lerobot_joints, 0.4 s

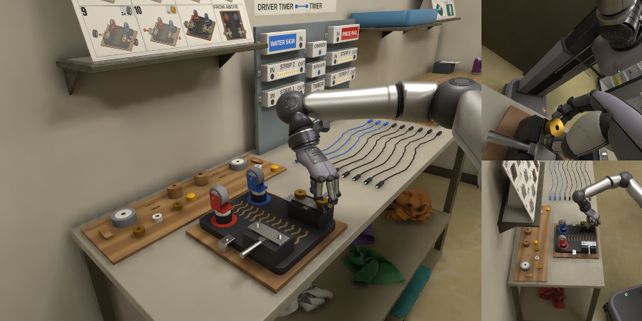R joints 141 76 36 95 -49 -107 -122, 350 -336 75, 0 -1 -100, -75 66 -1, 22, tips 12 22 105, 20 56 105, 6 57 105, -8 34 55. Torso joints 703. Base. Camera 247 249 426, 40 -82 -40, -91 -42 -5
{"j1.pos": 141.4, "j2.pos": 76.2, "j3.pos": 36.3, "j4.pos": 95.4, "j5.pos": -49.5, "j6.pos": -107.1, "j7.pos": -121.8, "grip.pos": 27, "thumb_x.pos": 12.4, "thumb_y.pos": 21.7, "thumb_z.pos": 104.6, "index_x.pos": 19.8, "index_y.pos": 56.1, "index_z.pos": 105.5, "middle_x.pos": 5.7, "middle_y.pos": 56.9, "middle_z.pos": 105.0, "ring_x.pos": -8.1, "ring_y.pos": 33.8, "ring_z.pos": 55.4, "t1.pos": 703.0, "forward.pos": 0.0, "left.pos": 0.0, "turn_left.pos": 0.0}

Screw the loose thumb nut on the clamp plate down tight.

{"j1.pos": 141.1, "j2.pos": 74.2, "j3.pos": 35.4, "j4.pos": 94.7, "j5.pos": -49.0, "j6.pos": -107.9, "j7.pos": -126.2, "grip.pos": 6, "thumb_x.pos": 12.8, "thumb_y.pos": 28.3, "thumb_z.pos": 103.4, "index_x.pos": 19.9, "index_y.pos": 51.5, "index_z.pos": 105.1, "middle_x.pos": 4.7, "middle_y.pos": 54.2, "middle_z.pos": 104.8, "ring_x.pos": -8.1, "ring_y.pos": 33.8, "ring_z.pos": 54.5, "t1.pos": 703.0, "forward.pos": -0.1, "left.pos": 0.0, "turn_left.pos": 0.0}
